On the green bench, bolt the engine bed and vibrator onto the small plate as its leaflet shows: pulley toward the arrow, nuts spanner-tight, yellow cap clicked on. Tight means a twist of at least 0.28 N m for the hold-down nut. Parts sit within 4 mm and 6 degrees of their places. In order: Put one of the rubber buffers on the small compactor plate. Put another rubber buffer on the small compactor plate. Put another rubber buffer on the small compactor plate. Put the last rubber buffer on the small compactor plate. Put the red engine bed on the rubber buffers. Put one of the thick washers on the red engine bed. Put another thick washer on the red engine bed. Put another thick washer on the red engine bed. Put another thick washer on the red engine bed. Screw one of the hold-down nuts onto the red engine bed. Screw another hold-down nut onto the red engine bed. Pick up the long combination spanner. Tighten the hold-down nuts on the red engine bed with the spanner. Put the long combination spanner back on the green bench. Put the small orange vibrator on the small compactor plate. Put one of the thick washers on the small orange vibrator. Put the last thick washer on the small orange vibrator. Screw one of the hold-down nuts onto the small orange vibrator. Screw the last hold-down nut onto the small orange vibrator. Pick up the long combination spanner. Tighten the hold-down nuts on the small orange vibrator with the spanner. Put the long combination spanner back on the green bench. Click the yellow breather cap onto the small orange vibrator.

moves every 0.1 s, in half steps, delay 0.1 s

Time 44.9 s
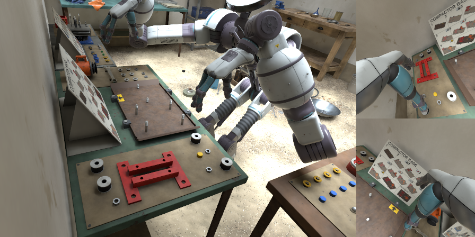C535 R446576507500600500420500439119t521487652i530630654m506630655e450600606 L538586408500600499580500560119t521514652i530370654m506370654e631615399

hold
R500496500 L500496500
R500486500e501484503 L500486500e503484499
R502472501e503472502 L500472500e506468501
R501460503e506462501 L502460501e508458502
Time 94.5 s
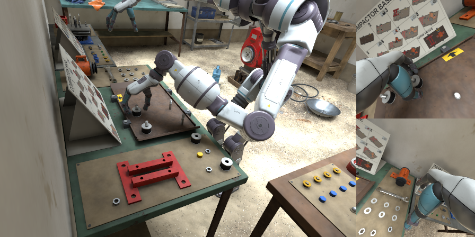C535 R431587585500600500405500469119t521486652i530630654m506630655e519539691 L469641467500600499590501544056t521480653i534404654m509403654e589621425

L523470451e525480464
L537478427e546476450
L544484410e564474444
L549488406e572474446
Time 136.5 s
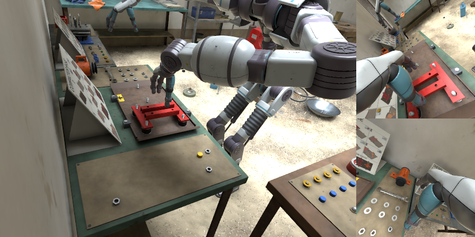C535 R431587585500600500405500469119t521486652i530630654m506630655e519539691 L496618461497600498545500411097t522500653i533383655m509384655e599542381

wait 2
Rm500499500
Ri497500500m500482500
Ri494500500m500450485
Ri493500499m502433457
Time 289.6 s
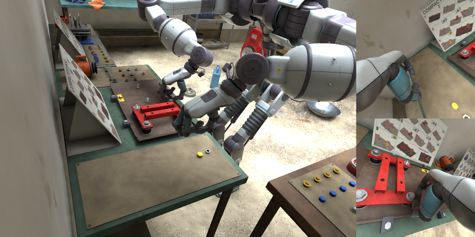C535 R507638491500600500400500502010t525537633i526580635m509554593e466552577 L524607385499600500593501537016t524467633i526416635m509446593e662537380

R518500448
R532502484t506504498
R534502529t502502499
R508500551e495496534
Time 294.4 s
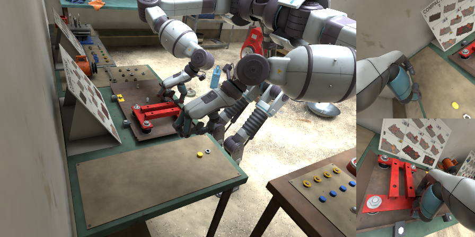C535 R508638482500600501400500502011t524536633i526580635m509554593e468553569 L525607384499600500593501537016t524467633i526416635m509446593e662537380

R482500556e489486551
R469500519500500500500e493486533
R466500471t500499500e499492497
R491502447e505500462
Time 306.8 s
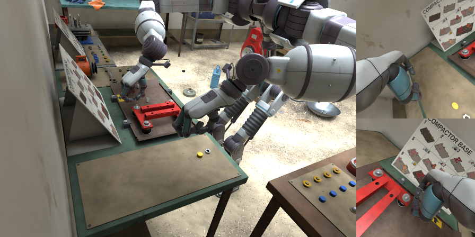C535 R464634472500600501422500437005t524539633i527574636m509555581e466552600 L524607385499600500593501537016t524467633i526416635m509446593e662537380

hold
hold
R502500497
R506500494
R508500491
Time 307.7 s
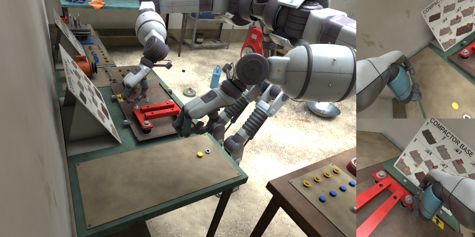C535 R466634469500600500422500437005t524539633i527574636m509555581e466553598 L524607385499600500593501537016t524467633i526416635m509446593e662537380

R507500492
R507502492
R507504492
R506504494
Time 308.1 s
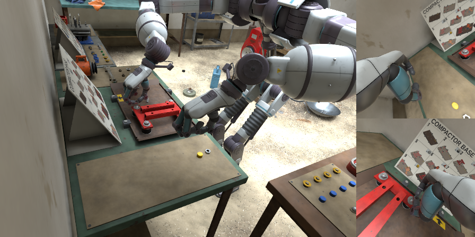C535 R467634468500600500422500438005t524539633i527574636m509555581e466552596 L524607385499600500593501537016t524467633i526416635m509446593e662537380

R502504497
R501506498
R500506500
R500506500
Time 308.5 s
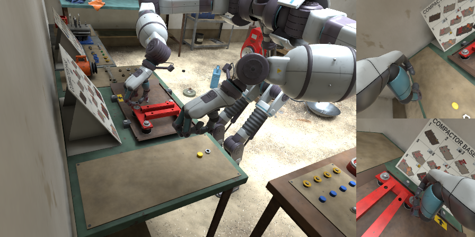C535 R468635467500600501422500438005t524539633i527574636m509555581e466553595 L524607385499600500593501537016t524467633i526416635m509446593e662537380

R500508500
R500512500
R498512499
R500508500
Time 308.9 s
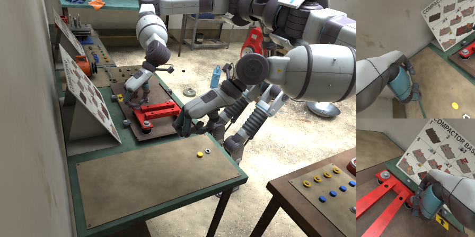C535 R468637467500600500422500438005t524539633i527574636m509555581e466555595 L524607385499600500593501537016t524467633i526416635m509446593e662537380

R500500500
hold
hold
hold
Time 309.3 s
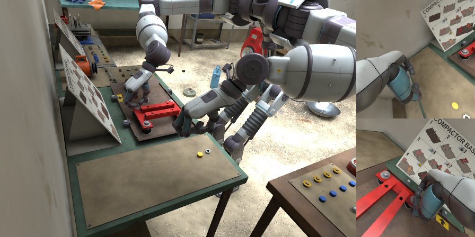C535 R468637467500600500422500438005t524539633i527574636m509555581e466555594 L524607385499600500593501537016t524467633i526416635m509446593e662537380

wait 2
Rt501502500
R499500502t500501500i500499500
Rt500499500i500501500
hold
R500502500t500499500i500501500
Rt500499500i500501500
Rt500496500i500503500
Rt500495500i499504499
Rt500497500m500500502
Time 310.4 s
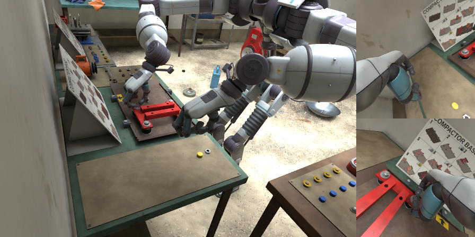C535 R468637467500600500422500438008t524537633i527576636m509555581e466555595 L524607385499600500593501537016t524467633i526416635m509446593e662537380

Rt500501500i500503500m500499506
R500500500500498500500t500503500m500500508
R500500500500488500500i500501500m500500507
R500502500500478500500m500500505
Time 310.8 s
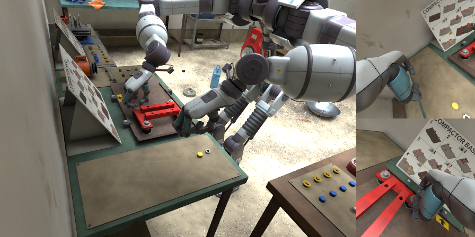C535 R468637467500600500422500437011t524535633i526580635m509554587e466555595 L524607385499600500593501537016t524467633i526416635m509446593e662537380

R500502500500472500500m500500504
R500502500500470500500
R500502500499472497500e498482515
R503504499499474497500
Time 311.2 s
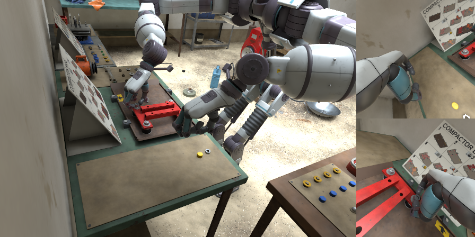C535 R468638467499600501436500423011t524536633i526580635m509554592e466553598 L524607385499600500593501537016t524467633i526416635m509446593e662537380

R518502489498484499500
R529502484
R516500509
R490500538e500490537
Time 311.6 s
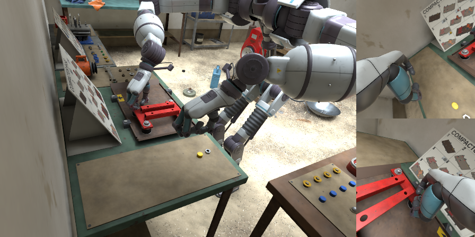C535 R471638465500600500446500416011t524536633i526580635m509554593e466552597 L524607385499600500593501537016t524467633i526416635m509446593e662537380

R462500534
R446500511
R468502480i500495498
R505500455i500498499
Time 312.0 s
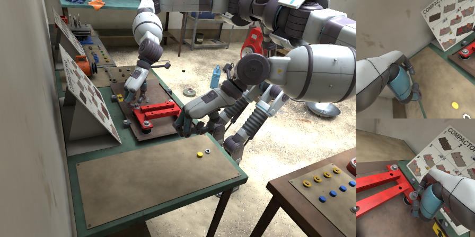C535 R466638470500600500446500416011t524536633i526581635m509554593e466550602 L525607385499600500593501537016t524467633i526416635m509446593e662537380

R540502465i500499500e499506461
R552498490i500500501
R531500518t505504499
R494502543t501502500
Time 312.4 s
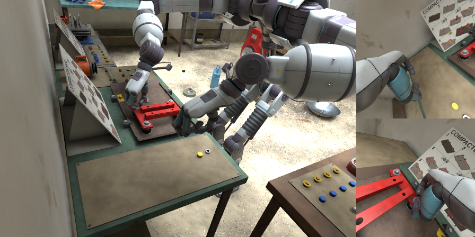C535 R471638464500600500446500416011t523535633i526580635m509554593e465551597 L524607385499600500593501537016t524467633i526416635m509446593e662537380

R462500534t500501500
R446500511t499500500i500498499e499484506
R468502480i500495498
R505498455t500499500i500499499
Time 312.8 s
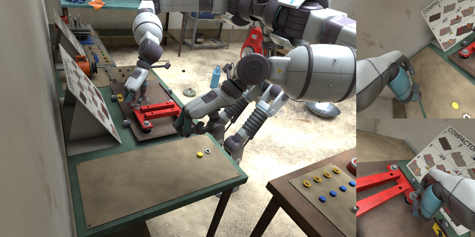C535 R465639470500600500446500416010t524537633i526581636m509554593e466550602 L525607385499600500593501537016t524467633i526416635m509446593e662537380

R540502465
R554500489
R536500518500500500500t506503499e500500512
R495500541
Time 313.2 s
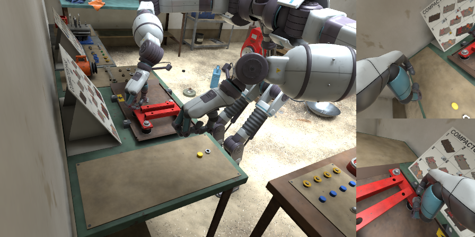C535 R471638464500600500446500416012t523535634i526580635m509554593e466552597 L524607385499600500593501537016t524467633i526416635m509446593e662537380

R461498533t500501500
R446502511i500498500
R469502482i500496499
R506500457e498500455
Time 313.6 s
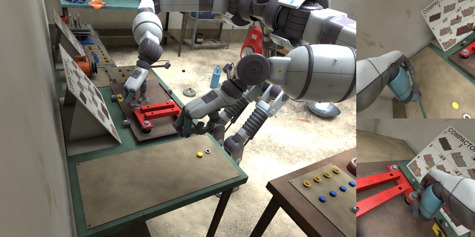C535 R466638469500600501446500416011t524536633i526581635m509554593e466550602 L525607385499600500593501537016t524467633i526416635m509446593e662537380

R538500464e498502462
R553498488
R533502519t505505498
R494500543t502502499
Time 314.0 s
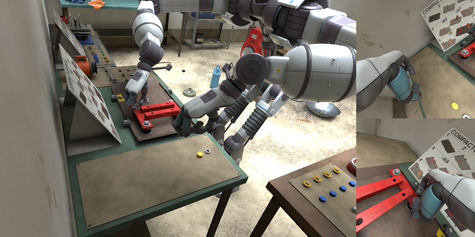C535 R471638464500600500446500416012t523535634i526580635m509554593e465551597 L524607385499600500593501537016t524467633i526416635m509446593e662537380

R462500536t500500499
R446502511t499499500e499484511
R468502480
R505498455
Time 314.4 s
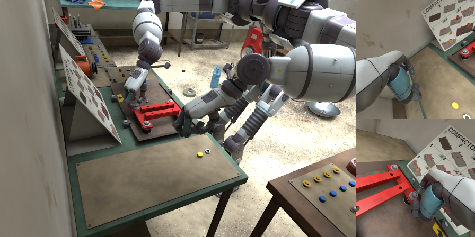C535 R466639470500600501446500416011t524536633i526581635m509554593e466550602 L525607385499600500593501537016t524467633i526416635m509446593e662537380

R539502467
R553500488t503502500
R529500502t506503499e501502498
R487500515e499490513
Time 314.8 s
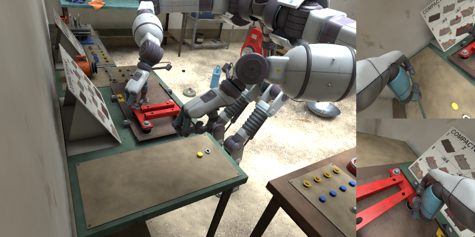C535 R471638464501600500446500416012t523535633i526580635m509554593e466552597 L524607385499600500593501537016t524467633i526416635m509446593e662537380

R475500516t500501500
R487502511t499500500
hold
hold
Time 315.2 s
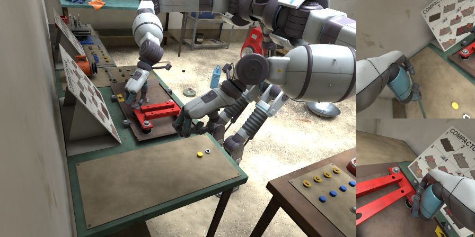C535 R468638467500600500445500416010t524537633i526580635m509554593e466551599 L524607385499600500593501537016t524467633i526416635m509446593e662537380

hold
hold
R516500488
R530500483
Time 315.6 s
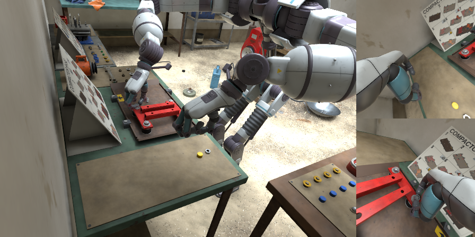C535 R468638467500600500446500416010t524536633i526580635m509554593e466551599 L525607385499600500593501537016t524467633i526416635m509446593e662537380

R517500507501500503500
R488500537e502492538
R462500534e501486535
R447500512e499488511
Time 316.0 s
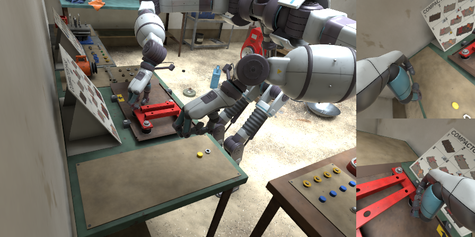C535 R471638468499600501446500416011t524536633i526582636m509554593e466551601 L525607385499600500593501537016t524467633i526416635m509446593e662537380

R470502481e497498480
R505500455e499506458
R538500464e499508465
R553500491e501508487
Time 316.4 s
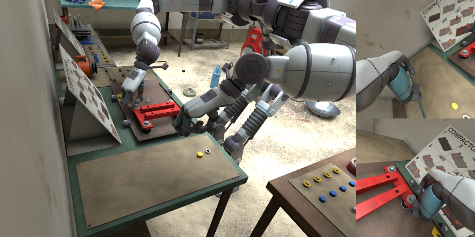C535 R465638466499600501445500416012t522535634i526580635m509554593e465550598 L524607385499600500593501537016t524467633i526416635m509446593e662537380

R534502517t507503499
R495500541500502500500t503502499
R462502534t501500500
R445504512t499500500
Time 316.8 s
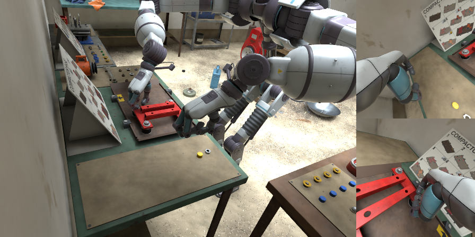C535 R471638467499600500446500416012t525536633i526583636m509554593e466551600 L525607385499600500593501537016t524467633i526416635m509446593e662537380

R468502480e497492477
R505498455e496496454
R540498465e499504465
R554500489
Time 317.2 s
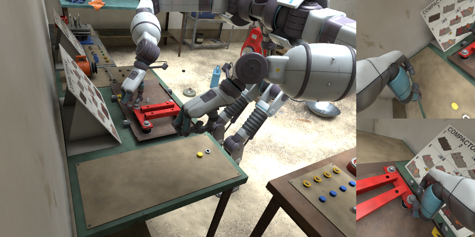C535 R465638466500600501445500416013t521534634i526580635m509554593e465550598 L524607386499600500593501537016t524467633i526416635m509446593e662537380

R533502519t506504499
R496502544
R462500536t501500500
R445502512e499484511
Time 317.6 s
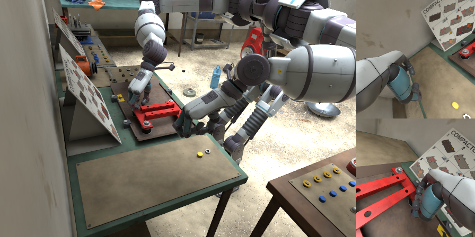C535 R472638468499600500446500416012t525537633i526583636m509554593e466551600 L525607385499600500593501537016t524467633i526416635m509446593e662537380

R468502480t499500500
R505498455
R540500465
R554500489t503503499
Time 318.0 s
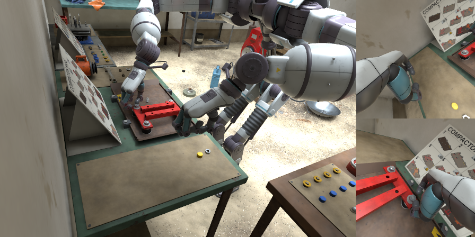C535 R465638466500600501445500416013t521534634i526580635m509554593e465550598 L524607385499600500593501537016t524467633i526416635m509446593e662537380

R533500519t506504498e501500514
R494500543t502502499e501488539
R460498535
R445504512t499500500i500497499
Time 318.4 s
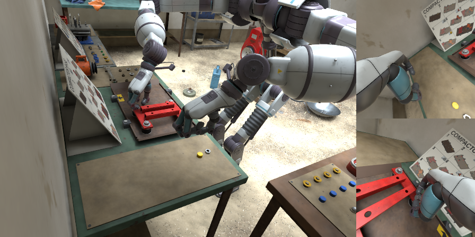C535 R472638467499600500445500416011t525536633i526580635m509554593e466551600 L525607385499600500593501537016t524467633i526416635m509446593e662537380

R470504481i500496499
R505500455i500499500
R538500464e498504462
R554498489
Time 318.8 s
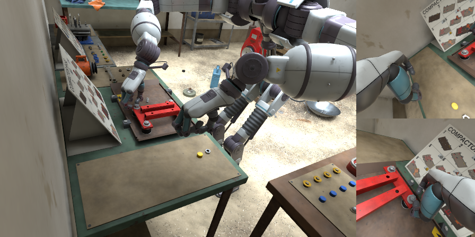C535 R465639466500600501445500416013t521534633i526580635m509554593e465551598 L524607385499600500593501537016t524467633i526416635m509446593e662537380

R533500519t506503499
R494502543
R462500534
R445502512e499484511
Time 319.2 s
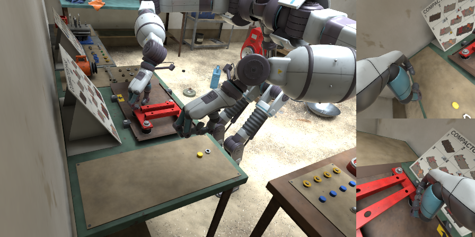C535 R471638468499600500446500416012t524536633i526583636m509554593e466551600 L525607385499600500593501537016t524467633i526416635m509446593e662537380

R468502480t499500500i500495498
R505500455i500499499
R540502465
R554500487t504503499i500501500e500506484
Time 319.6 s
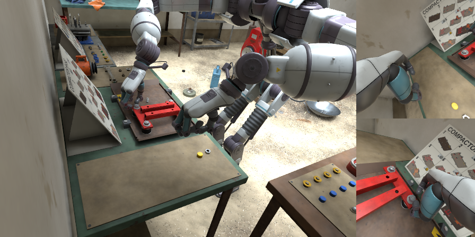C535 R465638466500600501445500416013t521534634i526580635m509554593e465550598 L524607385499600500593501537016t524467633i526416635m509446593e662537380

R526500503
R487500515
R477500517
R487500511
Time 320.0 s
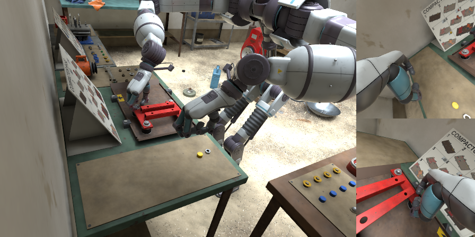C535 R470638465499600501445500416011t525536633i526580635m509554593e465551598 L525607385499600500593501537016t524467633i526416635m509446593e662537380

hold
hold
hold
hold
